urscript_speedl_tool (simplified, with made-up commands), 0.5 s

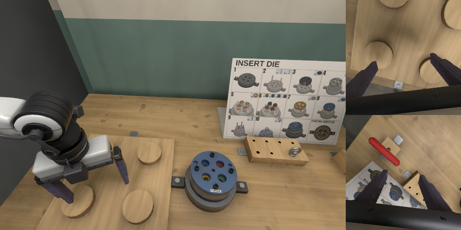R 512 326 292, 0 100 0, -86 1 -51, 76. L -194 429 180, 0 100 0, 94 0 35, 128. Base. Camera 500, 0 68 73, 100 0 0

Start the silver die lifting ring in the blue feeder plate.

right: speedl(in_tool([-0.135, 0.152, 0.118, 0.00, 0.01, -1.66]), a=5)
right: rq_move(204)
left: speedl(in_tool([0.000, 0.000, 0.000, 0.00, 0.00, 0.00]), a=5)
left: rq_move(0)
set_base([0.000, 0.000, 0.000])
